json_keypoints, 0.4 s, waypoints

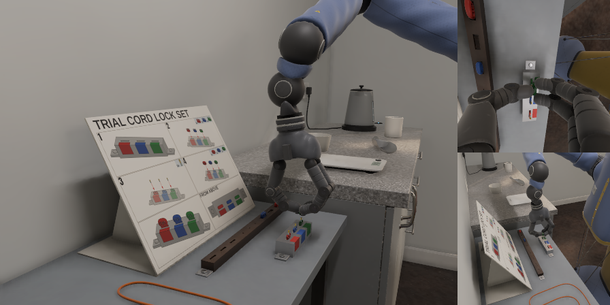R 478 115 56, -17 -5 -98, -95 -27 17, 0, tips 0 -12 159, 15 11 160, -15 11 160. Camera 47 806 334, 67 -72 -18, -73 -69 1
{"arm": {"points": [497.9, 120.6, 174.5, 487.4, 117.6, 54.6, 468.4, 112.3, 58.1], "thumb": [0.0, -11.7, 158.6], "index": [15.2, 10.7, 160.2], "middle": [-15.2, 10.8, 160.1]}}

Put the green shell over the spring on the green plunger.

{"arm": {"points": [499.0, 119.6, 171.8, 488.3, 116.7, 51.9, 469.3, 111.3, 55.4], "thumb": [0.0, -4.6, 153.8], "index": [15.2, 3.8, 156.9], "middle": [-15.2, 4.0, 156.7]}}
